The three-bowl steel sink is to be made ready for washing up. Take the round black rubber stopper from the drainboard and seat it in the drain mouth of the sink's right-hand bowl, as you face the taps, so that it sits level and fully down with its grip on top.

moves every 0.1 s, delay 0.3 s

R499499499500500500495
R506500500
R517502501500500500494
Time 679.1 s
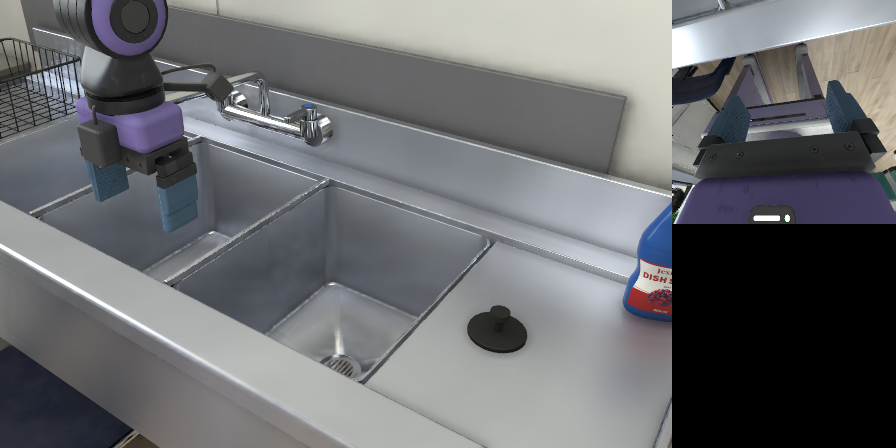C531 R449585397500600500582500442094e399458347

R529504501
R538505501500500500495
R545507502
R549508503500500499495
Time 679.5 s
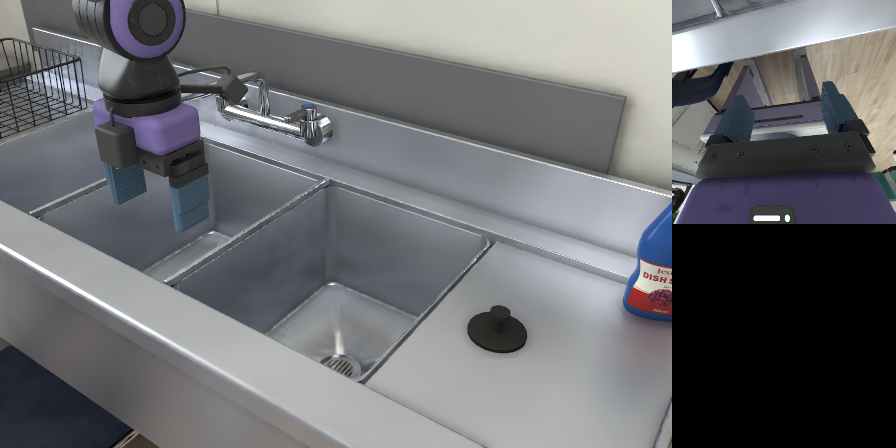C531 R454586397500600500582500443083e401459349

R550508503
R551508502500500499495
R550507502
R550507503501500500495
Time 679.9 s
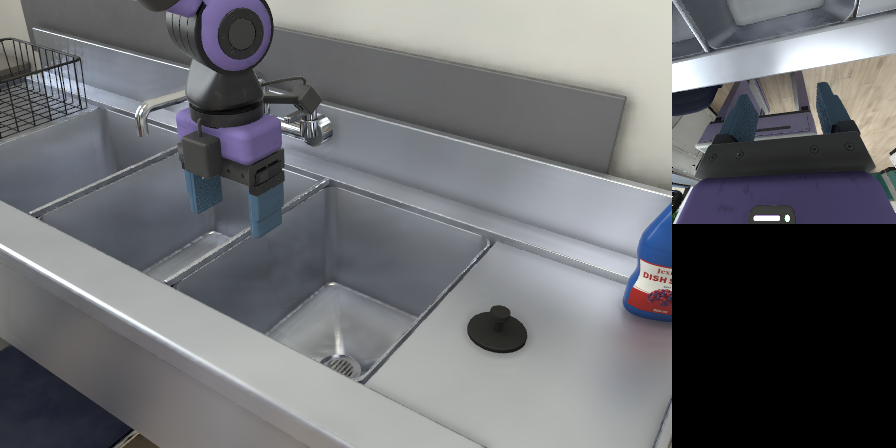C531 R475589399500600500582500443073e414463356

R551508503
R551508502500500499495
R550507503
R550507503500500499494
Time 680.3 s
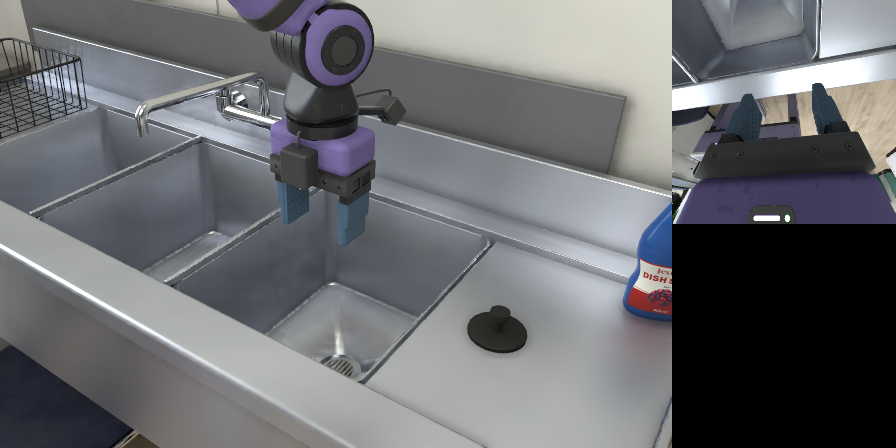C531 R497593401499600500582501443063e429471362

R551508503
R551509503
R549512503
R547516503
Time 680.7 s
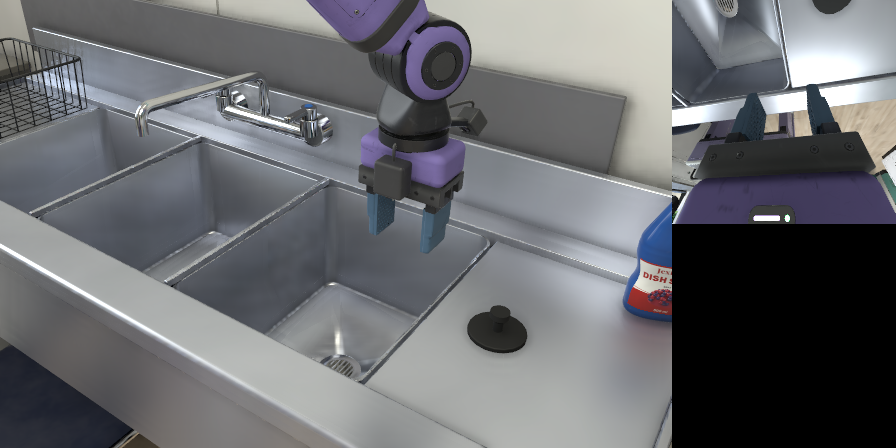C531 R520597402500600500582500443052e444481366

R541521502
R531525502500500499497
R518524502
R508521501
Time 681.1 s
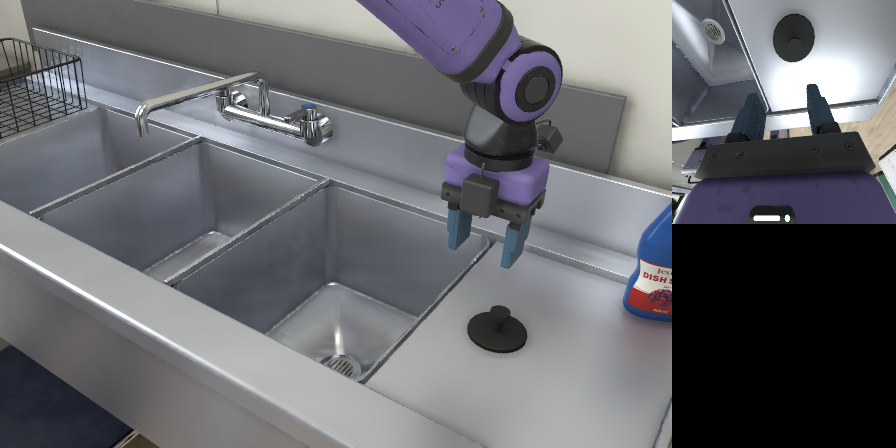C531 R539602404500600500582500443052e459495369

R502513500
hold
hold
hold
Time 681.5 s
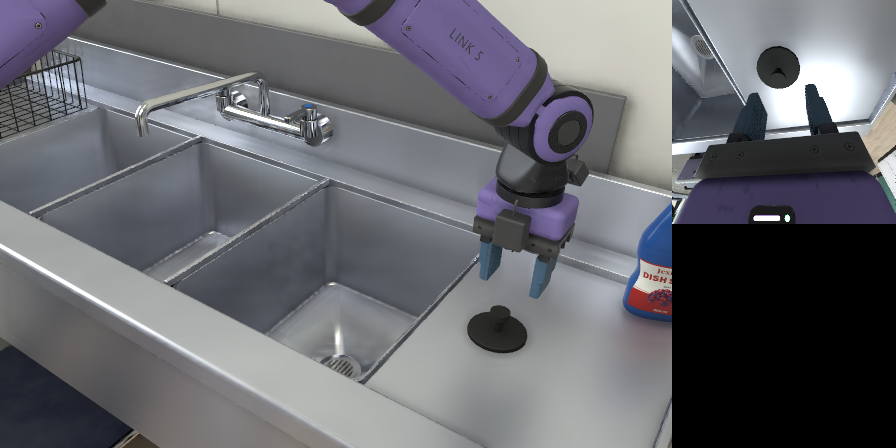C531 R549614405500600500582500443049e468506371

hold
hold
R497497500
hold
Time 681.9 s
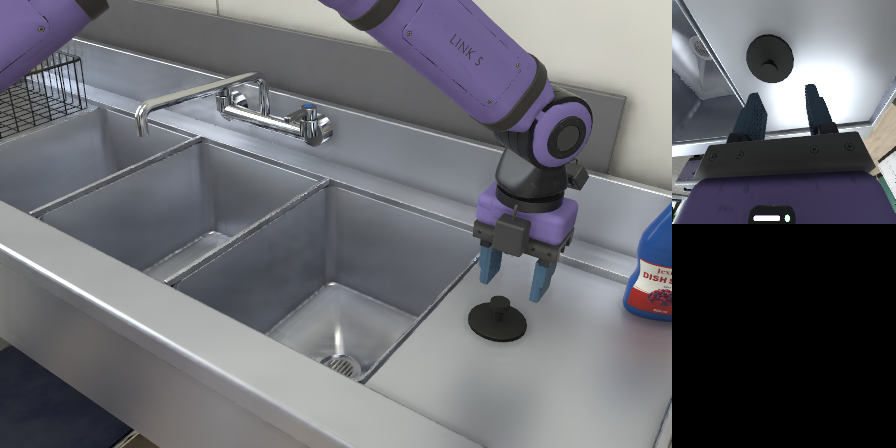C531 R549615405500600500582500443049e468507371

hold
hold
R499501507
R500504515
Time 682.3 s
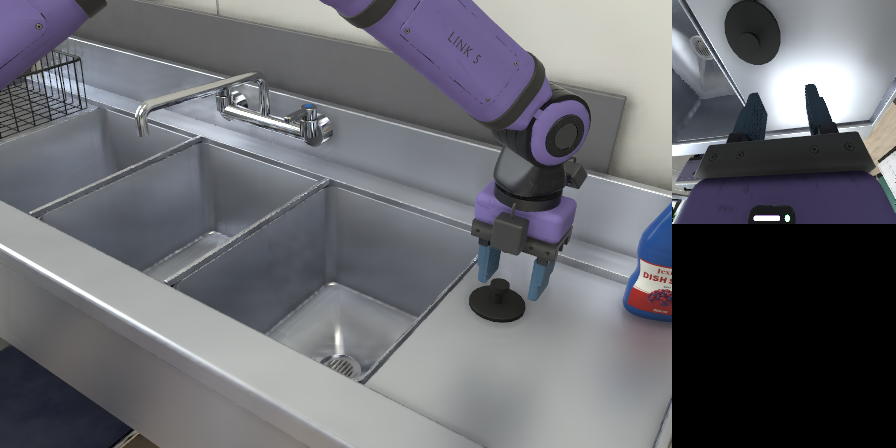C531 R549614405500600500582500443049e468507371

R500508523
R501510527
R500516526
R500522520500500501500
R500524511
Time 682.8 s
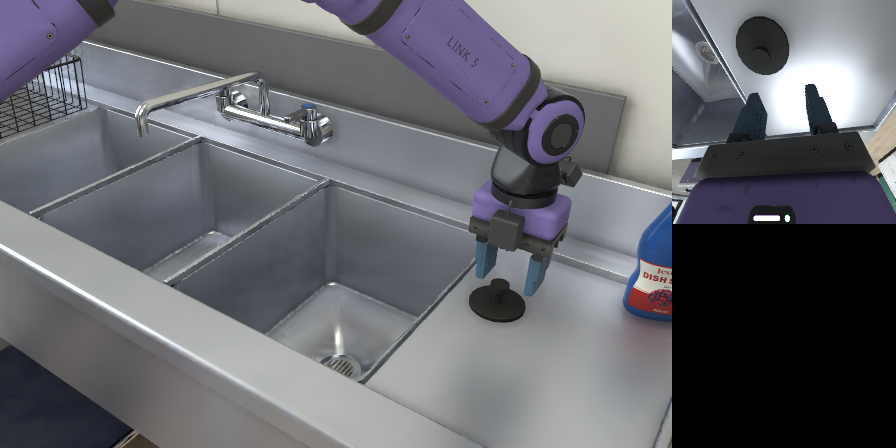C531 R549616411500600500582500443049e468510374

R499521504
R499514500
R499508500501500499460
R499503499501500499460
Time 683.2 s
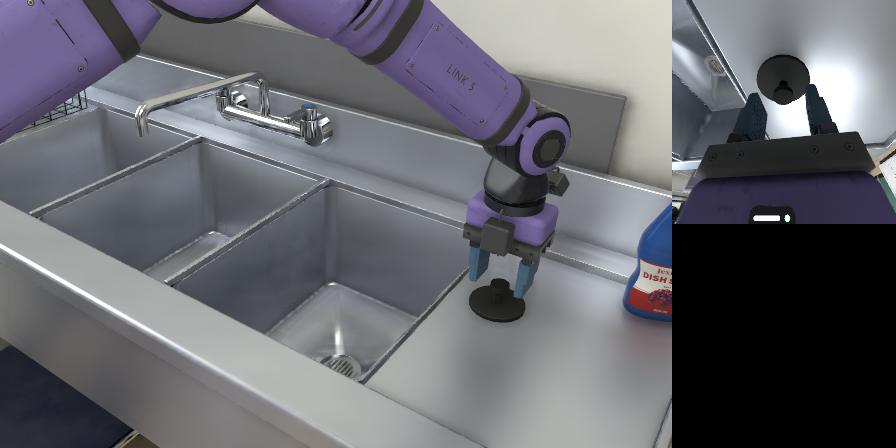C531 R550626419499600500582500443049e471519380

R498500499500500500461
hold
hold
R499499500
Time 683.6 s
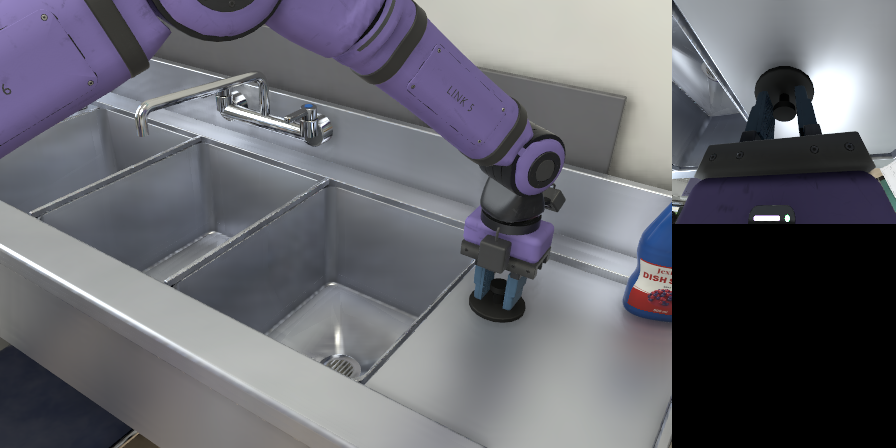C531 R550631420500600500582500443023e472522380

hold
R499498500
R498489500
R496477501
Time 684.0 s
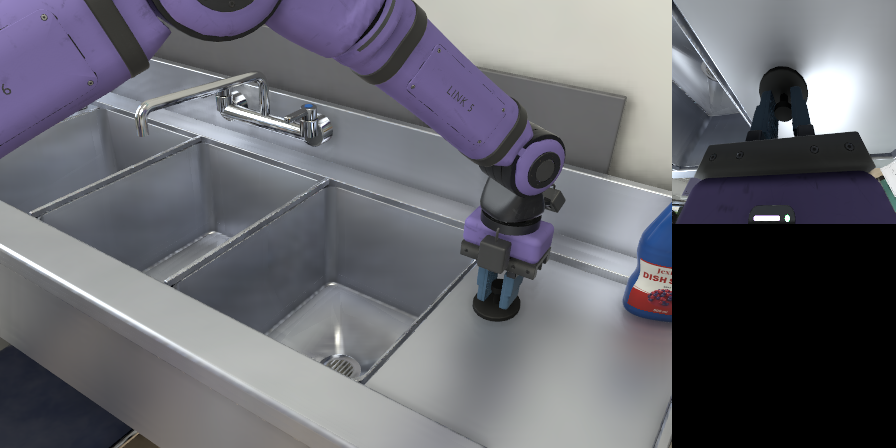C531 R550631420500600500582500443018e472522381

R491466503
R484463506
R473468511
R463476516
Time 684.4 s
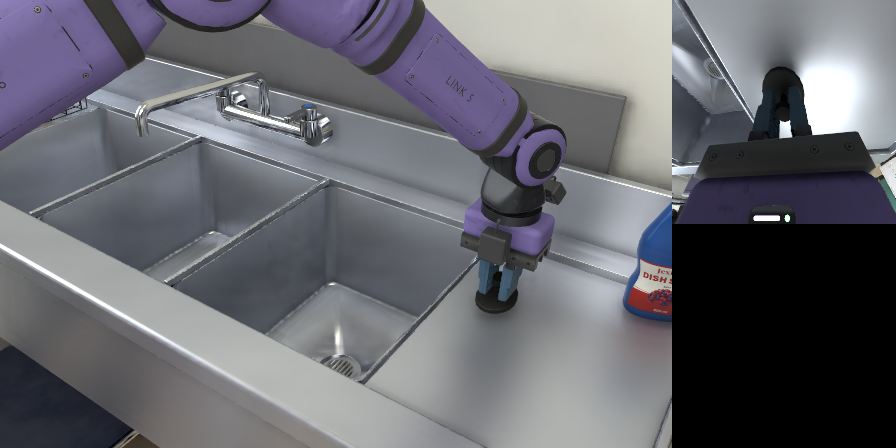C531 R549626420500600500582500443016e471519380

R456486520
R454494520
R453499520
R454501520
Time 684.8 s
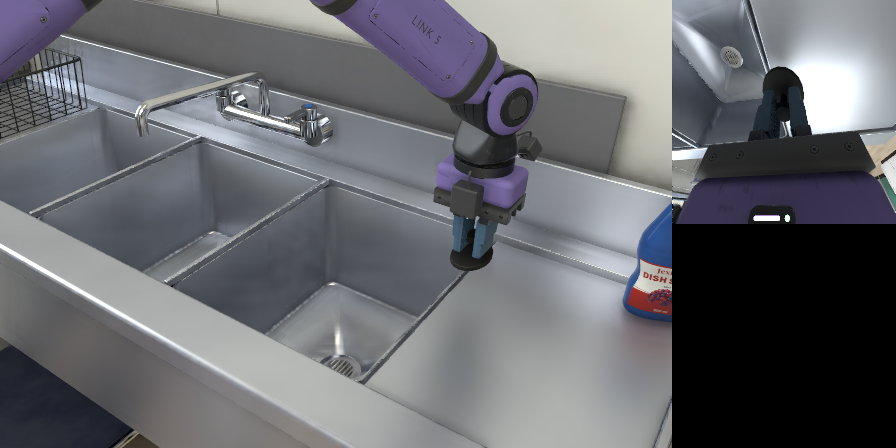C531 R538613425500600500582500443015e462506381

R454508520
R457515519
R462524516
R469532513
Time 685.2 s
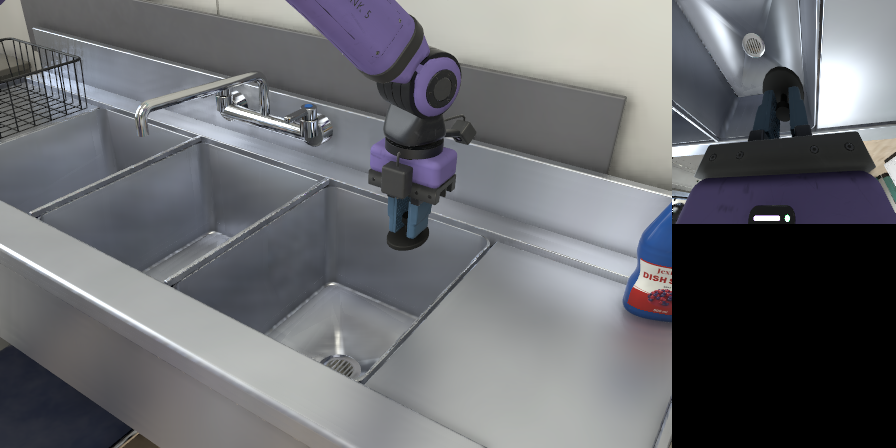C531 R519613433500600500582500443015e451498385

R478541509
R486545505
R492546502
R496547501
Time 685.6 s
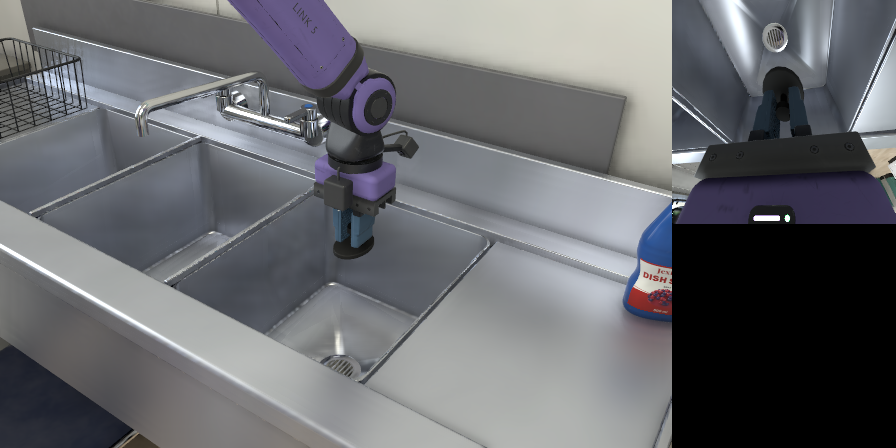C531 R502623440500600500582500443015e446499392

R498543500
R499536499
R500527499500500499500
R500519499
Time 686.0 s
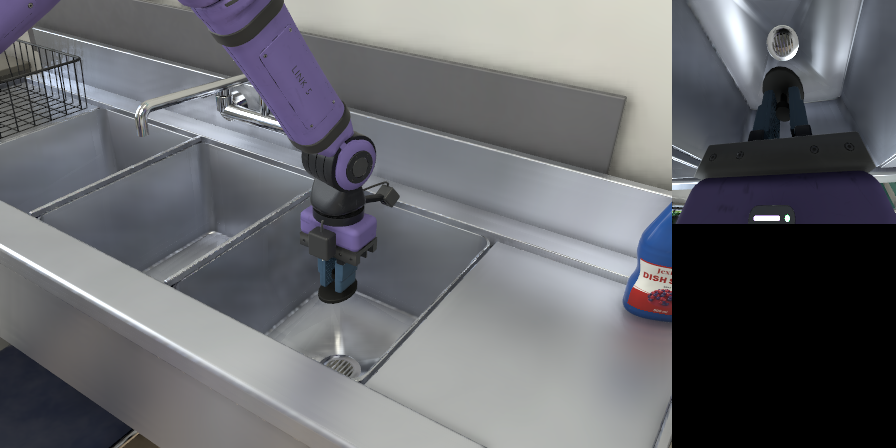C531 R498644442499600500582500443015e451511400

R499509500
hold
hold
hold
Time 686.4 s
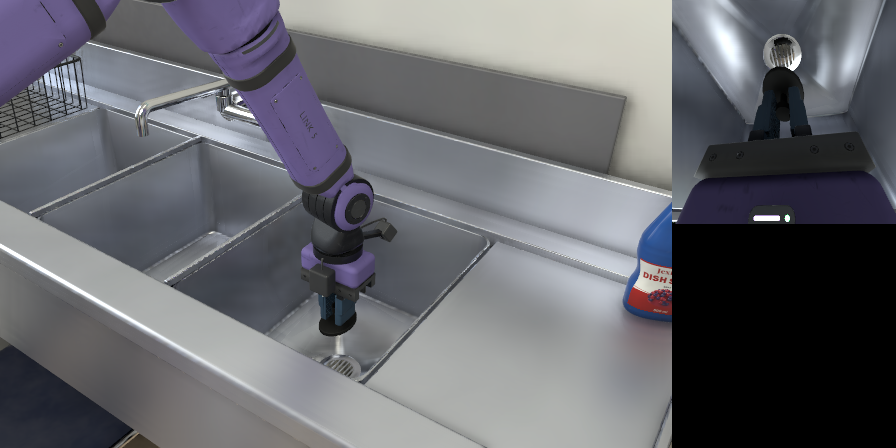C531 R498658442500600500582500443015e454521403

hold
hold
R500498499
hold
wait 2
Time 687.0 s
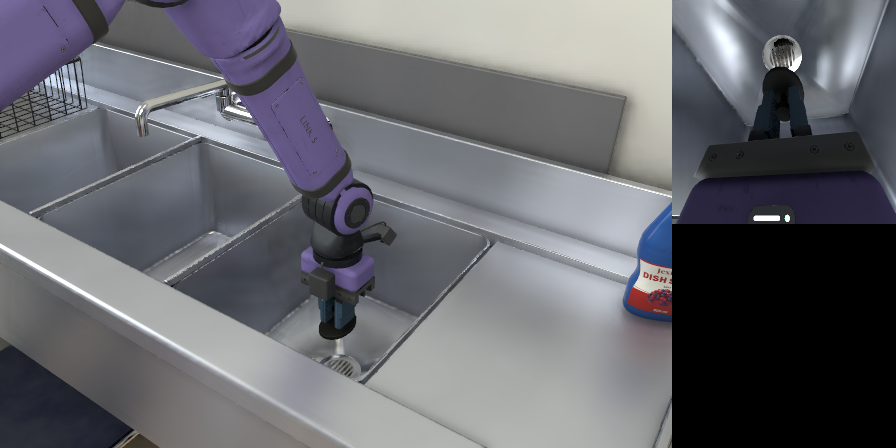C531 R498658442500600500582500443015e454521403

R499508500
R499517501
R499525502
R499530502
R499532502
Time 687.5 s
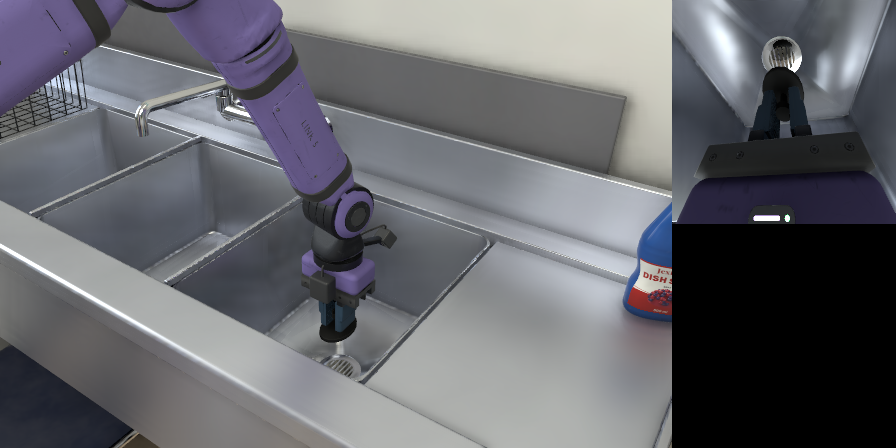C531 R498661442500600500582500443015e455522404

R500529501
R500524500
R499518499
R499511500
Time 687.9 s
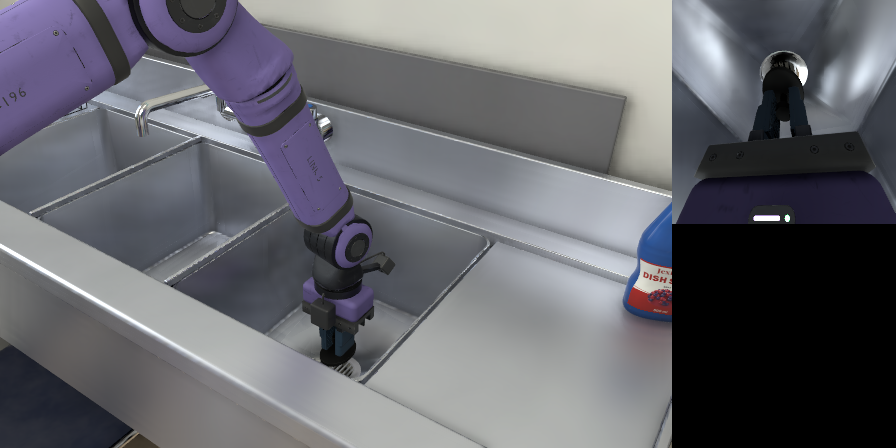C531 R498673443500600500582500442015e458533407

R500505500
R499502499
hold
hold
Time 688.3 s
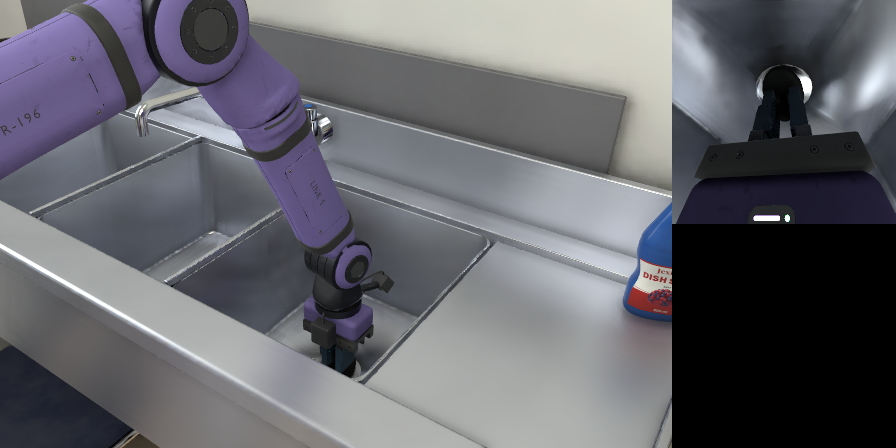C531 R498682443500600500582500442015e460540409

R499501499500500500535
hold
hold
hold
hold
